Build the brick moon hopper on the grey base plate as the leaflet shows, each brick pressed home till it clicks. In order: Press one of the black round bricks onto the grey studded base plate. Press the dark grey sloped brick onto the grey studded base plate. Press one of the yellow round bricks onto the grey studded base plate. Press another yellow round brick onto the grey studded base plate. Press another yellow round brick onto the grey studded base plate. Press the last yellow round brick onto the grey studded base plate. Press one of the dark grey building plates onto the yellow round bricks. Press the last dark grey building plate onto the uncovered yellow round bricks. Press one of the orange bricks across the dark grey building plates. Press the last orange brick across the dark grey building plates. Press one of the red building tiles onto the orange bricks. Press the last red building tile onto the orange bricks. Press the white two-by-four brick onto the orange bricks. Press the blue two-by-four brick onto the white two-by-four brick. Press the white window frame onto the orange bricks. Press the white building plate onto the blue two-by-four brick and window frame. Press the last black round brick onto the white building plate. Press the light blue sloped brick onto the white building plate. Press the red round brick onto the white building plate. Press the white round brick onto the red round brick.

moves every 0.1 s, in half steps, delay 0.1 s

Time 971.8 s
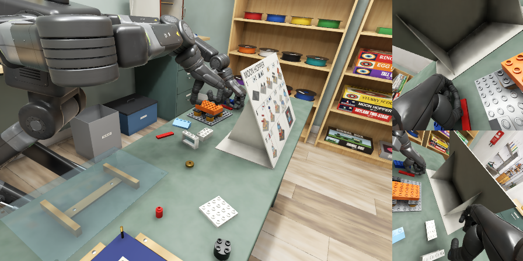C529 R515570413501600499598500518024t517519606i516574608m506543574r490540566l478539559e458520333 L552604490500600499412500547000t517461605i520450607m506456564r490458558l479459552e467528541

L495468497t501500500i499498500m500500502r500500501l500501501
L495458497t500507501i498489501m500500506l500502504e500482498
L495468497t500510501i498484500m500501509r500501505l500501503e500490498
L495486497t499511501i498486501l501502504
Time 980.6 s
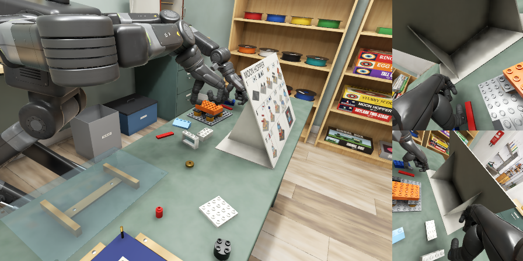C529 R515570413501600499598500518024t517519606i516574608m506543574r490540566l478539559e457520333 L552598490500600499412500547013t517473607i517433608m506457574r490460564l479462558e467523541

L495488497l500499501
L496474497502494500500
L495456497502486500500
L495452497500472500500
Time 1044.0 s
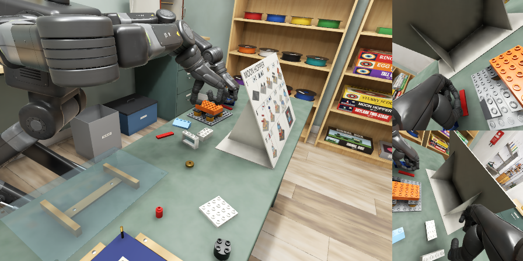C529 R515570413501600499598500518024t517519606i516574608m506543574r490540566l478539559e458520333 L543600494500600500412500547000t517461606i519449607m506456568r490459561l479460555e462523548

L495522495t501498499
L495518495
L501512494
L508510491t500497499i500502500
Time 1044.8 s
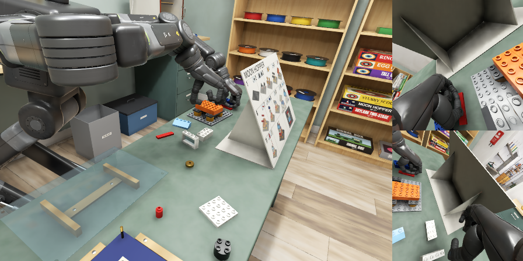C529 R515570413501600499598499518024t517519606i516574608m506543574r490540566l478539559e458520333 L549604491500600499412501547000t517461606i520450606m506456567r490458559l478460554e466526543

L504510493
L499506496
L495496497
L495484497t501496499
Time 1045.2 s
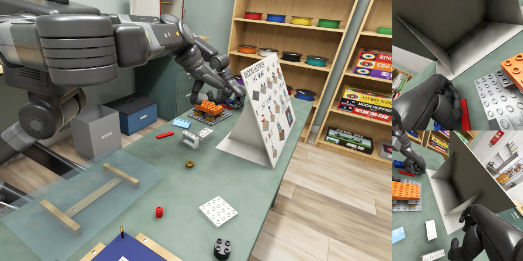C529 R515570413501600499598500518024t517519606i516574608m506543574r490540566l478539559e458520333 L552604490500600499412500547000t517461605i519450607m506455565r490457558l478459552e467527540

L495468497t501500500i500498500m500500502r500501501l501501501
L495456497t500507501i498489501m500499504r499501502l500501502
L495468497t500512501i498484500m500500505r499501505l500501504
Lt500512500i498486500r500501504l500501503
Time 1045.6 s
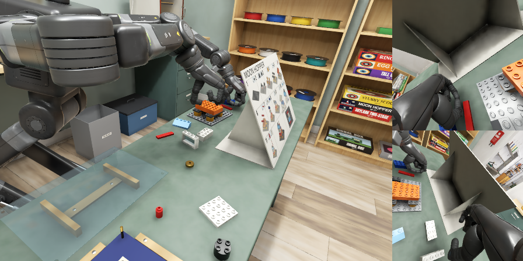C529 R515570413501600499598500518024t517519606i516574608m506543574r490540566l478539559e457520333 L552599490500600499412500547000t517462606i519446607m506455567r490458559l478459553e467525541

Lt500507500m500500503
Lm500500502r500500502l500500502
Lm500501504r500500502
L495496497r500500502
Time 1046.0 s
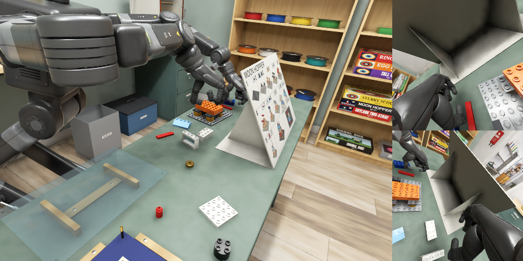C529 R515570413501600499598500518024t517519606i516574608m506543574r490540566l478539559e457520333 L552598490500600500412500547014t517473607i517433608m506455571r490459563l478460557e466524541

L495490497r500500502l501500501
L495474497500494498500l501500501
L495456497500486500500r500501501
L495450497502472500500r500501501l500501501e502464490
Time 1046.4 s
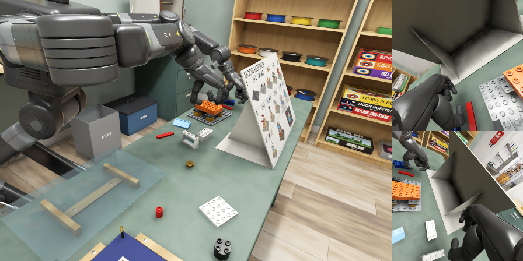C529 R515570413501600499598500518024t517519606i516574608m506543574r490540566l478539559e457520333 L552596490500600499411500546014t517473607i517432608m506456574r490459565l478460558e466523542

L495460497502456500500e508462481
L495478497502444500500e511468474
L496492497500436500500e514480468
L496498497500434500500e518486463
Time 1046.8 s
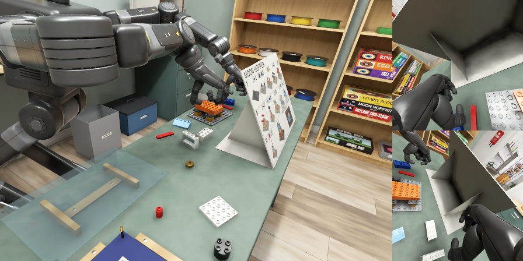C529 R515570413501600499598500518024t517519606i516574608m506543574r490540566l478539559e458520333 L551588490500600500402500520014t517474607i517432608m506456574r490460566l478461559e466514540

L495500497500432500500
L495500497500432500500
L495500497500432500500
L495502497500434500500e525508446
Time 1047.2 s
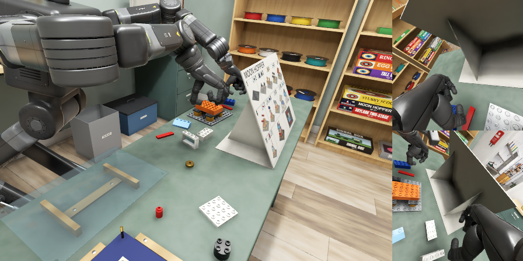C529 R515570413501600499598500518024t517519606i516574608m506543574r490540566l478539559e458520333 L551587490500600500403500474014t517474607i517432608m506456574r490460566l478461559e469511532

L495502497500434500500
L495500497502444500500
L494504499502458500500
L496508499500476500500
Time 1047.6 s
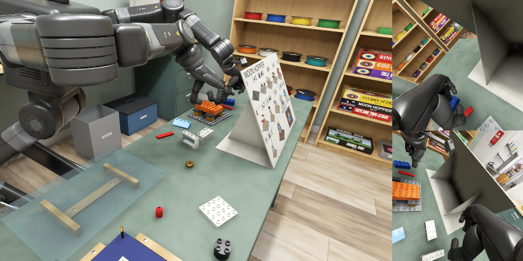C529 R515570413501600499598499518024t517519606i516574608m506543574r490540566l478539559e457520333 L551587490500600500424500435014t517474607i517432608m506456574r490460566l478461559e474511522

L496518499500488500500
L496520497
L498516498
L498510498
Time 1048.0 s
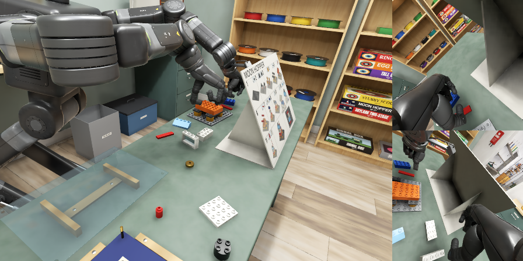C529 R515570413501600499598500518024t517519606i516574608m506543574r490540566l478539559e458520333 L551590490500600500432500427014t517474607i517432608m506456574r490460566l478461559e475513519

hold
hold
hold
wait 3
L496494499t500495500i500505500e501500496
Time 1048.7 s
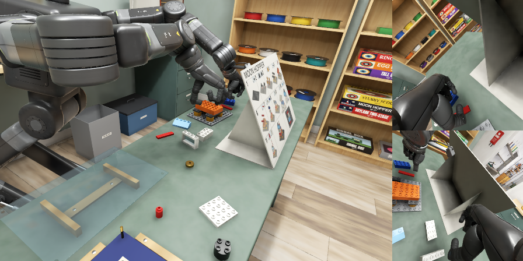C529 R515570413501600499598499518024t517519606i516574608m506543574r490540566l478539559e458520333 L551591490500600500432500427014t517474607i517432608m506456574r490460566l478461559e475514519

L496484499500502500500
L494464499500510500500i500505500
L492450500500520500500i500505500
L489454502500536500500t500499500i501505500
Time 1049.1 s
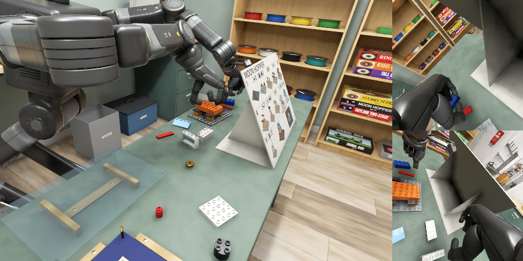C529 R515570413501600499598500518024t517519606i516574608m506543574r490540566l478539559e458520333 L550586490500600500429500430007t517469607i518437608m506456574r490460566l478461559e474511520

L487470504500550500500t500498500i501505500
L487486506500560500500t500497500i501505500e474498560
L485494505500566500500t500497500i500505500e472502562
L483500505500568500500t500497500i500505500e472510560
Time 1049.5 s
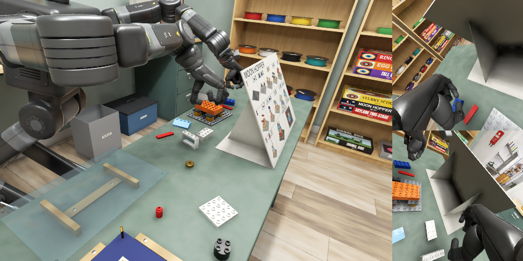C529 R515570413501600499598499518024t517519606i516574608m506543574r490540566l478539559e457520333 L548581491500600500409500459001t517466607i519443608m506456574r490460566l478461559e469507530

L483502505500568500500t500497500i500505500e472522560
L485500505498568500500t500497500e473520552
L483500505498566500500t500497499e477524544
L483502505500566500500t500496499
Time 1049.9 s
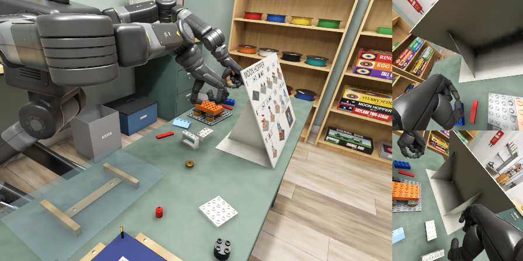C529 R515570413501600499598499518024t517519606i516574608m506543574r490540566l478539559e457520333 L546581493500600500400500505000t517463607i519448608m506456574r490460566l478461559e463508542

L483504503500562500500t500495499
L487514504500548498500
L489530502500532498500t500499499i500502498
L492546498500518500500t501499499i501504498m500500498r500499498l501499498
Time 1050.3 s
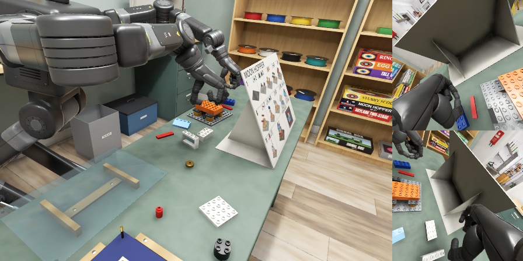C529 R515570413501600499598500518024t517519606i516574608m506543574r490540566l478539559e457520333 L544583494500600500409500542000t517460607i519448609m506456574r490460566l478461559e459513549

L495558497m500500497r500500497
L495550497m500500497r500500497l501500497e514528491
L495532497t500498499m500500497r500500497l500500498
L495512497m500500497l500500498
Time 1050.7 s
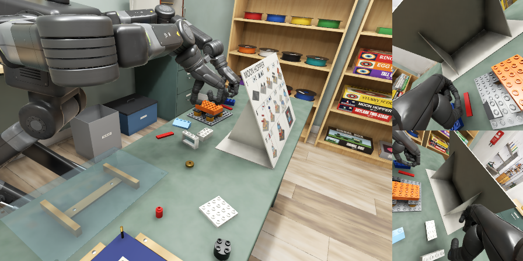C529 R515570413501600499598500518024t517519606i516574608m506543574r490540566l478539559e457520333 L543593494500600500412500547000t518461606i520449608m506456571r490460563l479461557e460518549

Lr500499498
hold
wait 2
Li500502499
hold
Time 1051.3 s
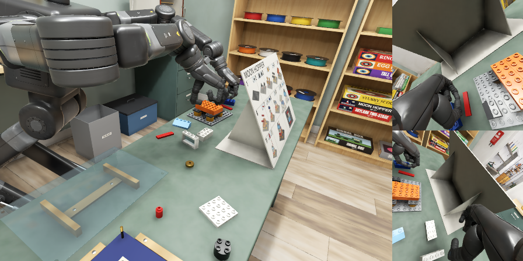C529 R515570413501600499598500518024t517519606i516574608m506543574r490540566l478539559e458520333 L543593494500600500412500547000t517461606i519449608m506456569r490459561l479460555e461518549

hold
L497512495i500501498
L498526498
L498540498t500499499
L496542497
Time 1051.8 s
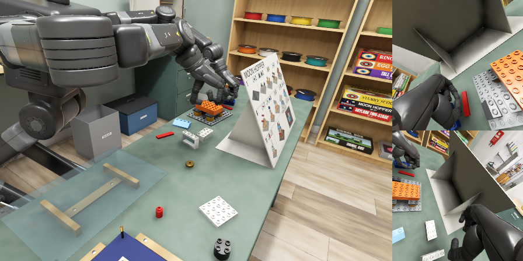C529 R515570413501600499598500518024t517519606i516574608m506543574r490540566l478539559e458520333 L543597494500600500412500547000t517460606i519449607m506456569r490459561l479460555e461520548

L495538497
L495528497
L495522497
L495518497
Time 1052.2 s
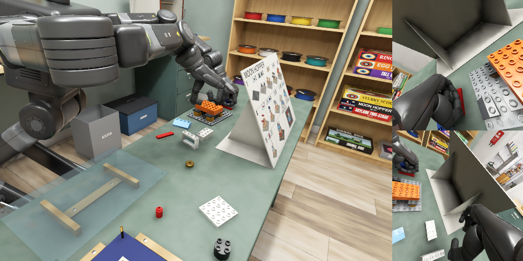C529 R515570413501600499598500518024t517519606i516574608m506543574r490540566l478539559e458520333 L544603494500600500412500547000t517461606i519449607m506456569r490459561l479460555e462523547

L498512498
L503510495t501497499i501502500
L516508493i501503500m500500498r500499498l500499498
L529508489t500496499m500500497
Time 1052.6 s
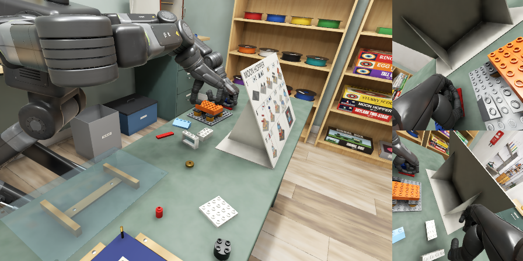C529 R515570413501600499598499518024t517519606i516574608m506543574r490540566l478539559e458520333 L545604493500600499412501547000t517461605i520450606m506456569r490459561l479460555e463525546

L535508489r500499498e525528464
L533508488m500499498r499499498l500499499e526526462
L524508491t501496499e521524467
L514502493i500503498l500500499
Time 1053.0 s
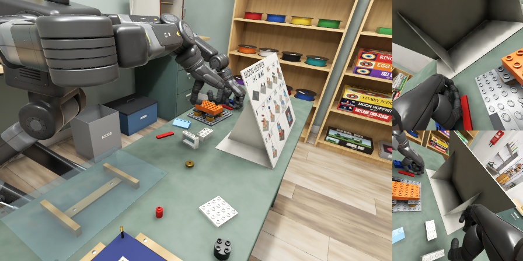C529 R515570413501600499598500518024t517519606i516574608m506543574r490540566l478539559e458520333 L552606492500600500412500547000t517461606i520450607m506456565r490458558l478459553e467527541

Lt501496498r500500499
L497496495
L495488495i500503498
L496476497
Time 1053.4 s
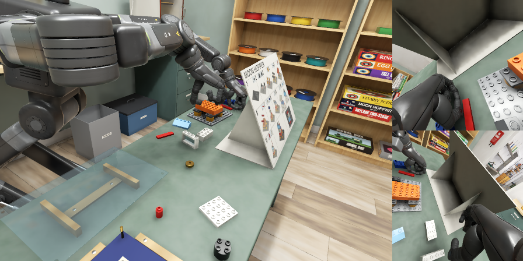C529 R515570413501600499598499518024t517519606i516574608m506543574r490540566l478539559e457520333 L554605491500600500412500547000t517461606i520450607m506455565r490458557l478459552e468528539

L496462497t500500499i499498499m500501502r500500502l501500502
L495458497t500507501i498489501m500501505r500503504l501501504
L495472497t500512501i498484500m500501507r500501504l501502506
L495490497t500511501i498486501m500500505r500501503
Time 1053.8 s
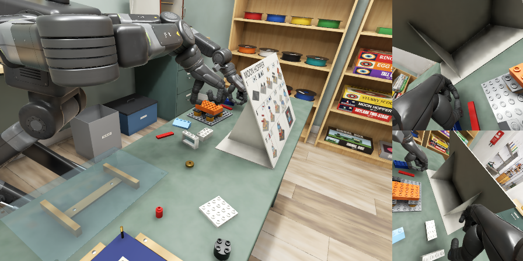C529 R515570413501600499598499518024t517519606i516574608m506543574r490540566l478539559e457520333 L554598491500600500412500547000t517464606i519443607m506456568r490459560l479460555e467525540

Lt500507500m500499503r500500502l500501504
L495500497m500500503r500500502l500500502
Lr500500502
L495496497r500500502
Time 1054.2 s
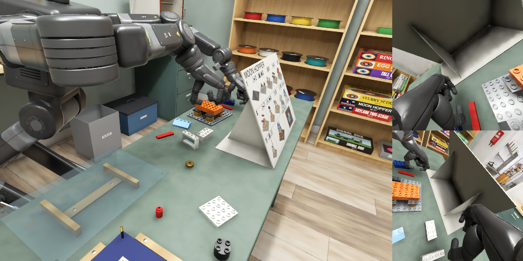C529 R515570413501600499598500518024t517519606i516574608m506543574r490540566l478539559e457520333 L554598491500600500412500547014t517473607i517433608m506456574r490460563l478461559e467524540

L496490497r500500502
L496474497500496500500
L494456499500486500500r500500501
L495450497500472500500e502462490
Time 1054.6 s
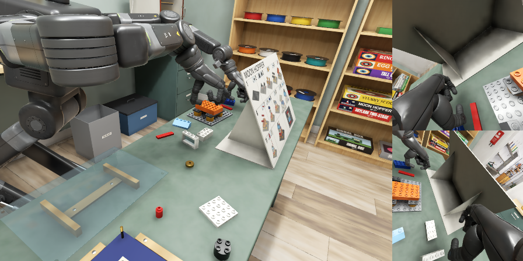C529 R515570413501600499598500518024t517519606i516574608m506543574r490540566l478539559e457520333 L554594491500600499411500545014t517473607i517433608m506457574r490460566l478461560e467523540

L495460497502456500500
L495476495502444500500
L495490497502436500500e513490474
L494498499500432500500e518508473
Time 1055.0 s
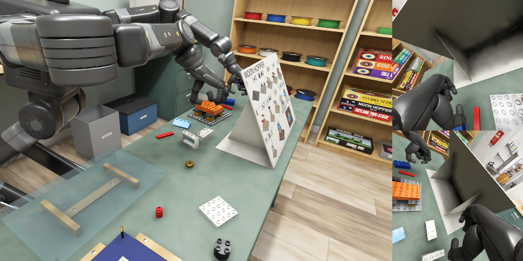C529 R515570413501600499598499518024t517519606i516574608m506543574r490540566l478539559e457520333 L554587491500600500401500515014t517473607i517433608m506457574r490460566l478461560e467513538

L495500497500432500500
L495500497500432498500
L495502497500432500500e527502444
L495502497500434500500
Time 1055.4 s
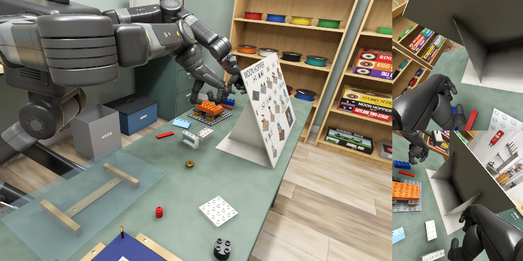C529 R515570413501600499598499518024t517519606i516574608m506543574r490540566l478539559e458520333 L553587491500600500405500468014t517473607i517433608m506457574r490460566l478461560e470512532

L496498497500436500500
L495502497502444500500
L495504497502458500500
L495510497500474500500
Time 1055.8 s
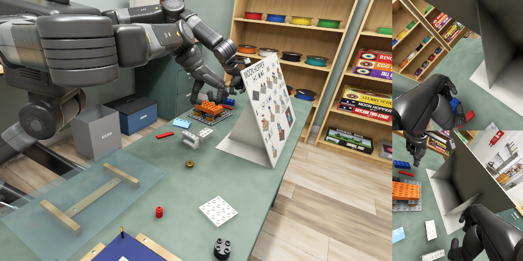C529 R515570413501600499598500518024t517519606i516574608m506543574r490540566l478539559e458520333 L553587491500600500426500433014t517473607i517433608m506457574r490460566l478461560e474512522

L496516499
L498520500
L498516498
L496510497
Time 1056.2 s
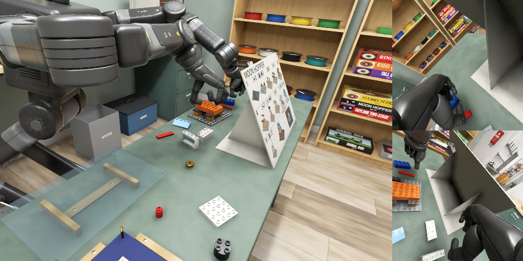C529 R515570413501600499598499518024t517519606i516574608m506543574r490540566l478539559e458520333 L553590491500600500432500427014t517473607i517433608m506457574r490460566l478461560e475514519

hold
hold
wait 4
L496494499t500495500i501505500
L496484499e501498496
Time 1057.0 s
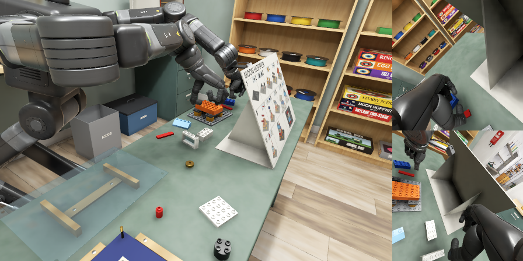C529 R515570413501600499598500518024t517519606i516574608m506543574r490540566l478539559e458520333 L553591491500600500431500427014t517473607i517433608m506457574r490460566l478461560e475515519

L494464499500508500500i501505500e495484507
L492452498500520500500t500498500i500505500
L488456500500536500500i500505500
L484470501500552500500t500498500i500505500
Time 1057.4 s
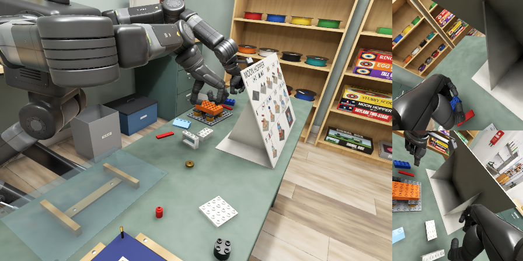C529 R515570413501600499598500518024t517519606i516574608m506543574r490540566l478539559e458520333 L552585491500600500427500431006t517468607i518439608m506457574r490460566l478461560e474510521

L481486502500562500500t500497500i501505500
L481494504500566500500t500497500i501505500e473506562
L479500504500566500500t500497500i501505500e472508558
L479500502500566500500t500497500i500504500e473514554
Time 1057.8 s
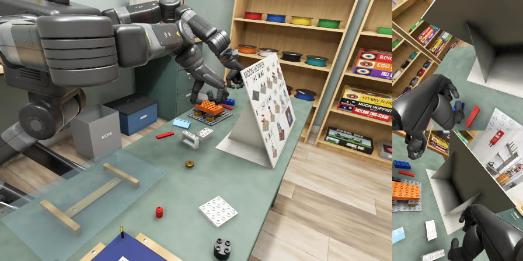C529 R515570413501600499598500518024t517519606i516574608m506543574r490540566l478539559e458520333 L550581492500600500406500465000t517465607i519445608m507457574r490460566l478461560e468508533

L479500502500568500500t500497499i500503499e473522552
L479502502500568500500t500497499e474526548
L479500504500566500500t500496500e480528539
L481504502500560500500t500496500e486532530
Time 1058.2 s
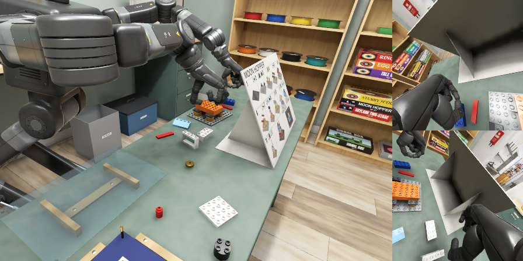C529 R515570413501600499598499518024t517519606i516574608m506543574r490540566l478539559e457520333 L546581493500600500401500512000t517462606i519449608m507457574r490460566l478461560e462509544

L485512501498548500500t500496500
L488530500500534500500t500499499i500503499m500500499
L490548498500518500500t501499498m500500497r500500498l501500498
L493560496500508500500t501498498i501503498r500500497l501500497
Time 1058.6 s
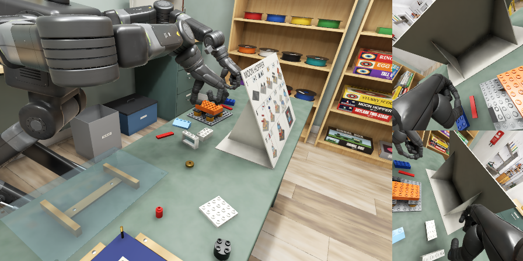C529 R515570413501600499598500518024t517519606i516574608m506543574r490540566l478539559e458520333 L544583494500600500410500544000t517460607i519448608m507457574r490460566l478461560e459514549

L495550497m500500497r500500497
L495530497m500500497r500500497l500500498
L496512497t500498499r500499498l500499498
Lm500500498
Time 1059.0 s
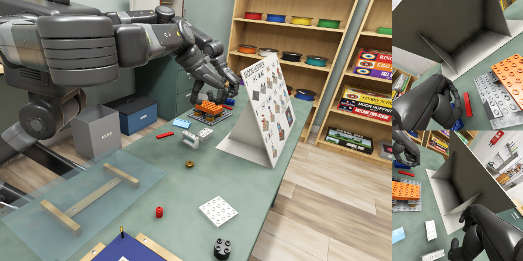C529 R515570413501600499598500518024t517519606i516574608m506543574r490540566l478539559e458520333 L543593494500600499412500548000t518460606i520449608m507456570r490460562l479461557e460519549

Lr500499499
hold
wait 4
L495514497
L495528497e510516490
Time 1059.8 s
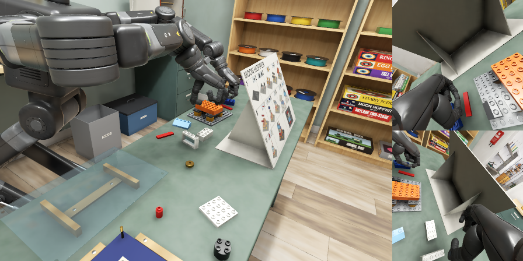C529 R515570413501600499598500518024t517519606i516574608m506543574r490540566l478539559e458520333 L543593494500600500412500547000t517460606i520449607m507456568r490459561l479460555e461520549

L495540497
L496540497t500499499
L495540497i500501499
L495530497
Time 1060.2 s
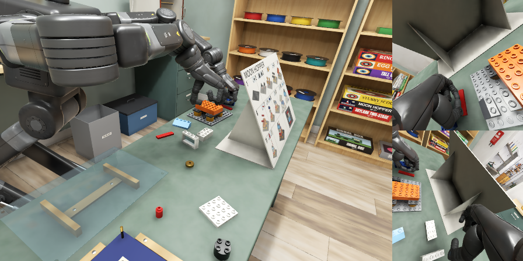C529 R515570413501600499598500518024t517519606i516574608m506543574r490540566l478539559e457520333 L543601494500600500412500547000t517461606i520449607m507456568r490459561l479460555e462522548

L495522497
L496518497
L501512494
L508510491t500497499i500502500
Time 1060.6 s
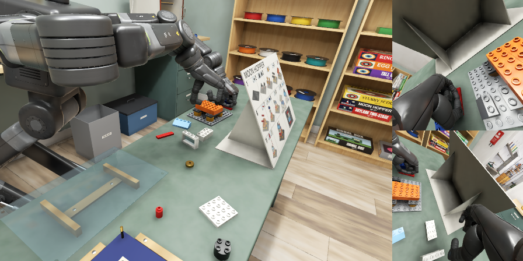C529 R515570413501600499598499518024t517519606i516574608m506543574r490540566l478539559e457520333 L544604494500600499412501547000t517461605i520450606m507456568r490459561l479460555e462524547

L523510484i500502500m500499498r500499498l500500499
L533510480l500499498
L528510481t501495499i500503500m500500497r500499498
L517510487m500500498r500500498l500499498
